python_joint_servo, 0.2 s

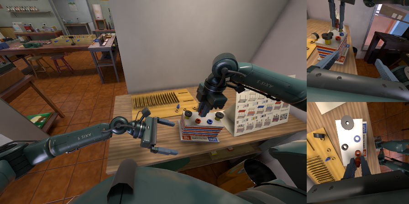R joints 72 70 -63 124 -89 102 149, 362 -291 175, 0 0 -100, -99 10 0, 17. L joints 57 26 -83 110 -69 31 -55, 299 -137 134, -26 -92 -29, -96 28 0, 110. Torso joints 424. Base. Camera 111 -18 509, 73 -16 -67, -21 -98 0
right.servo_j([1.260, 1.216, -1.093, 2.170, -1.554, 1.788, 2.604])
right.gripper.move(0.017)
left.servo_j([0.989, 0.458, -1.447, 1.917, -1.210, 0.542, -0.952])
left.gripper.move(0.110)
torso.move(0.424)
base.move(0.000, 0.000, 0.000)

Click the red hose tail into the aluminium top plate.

right.servo_j([1.253, 1.222, -1.094, 2.171, -1.558, 1.777, 2.600])
right.gripper.move(0.010)
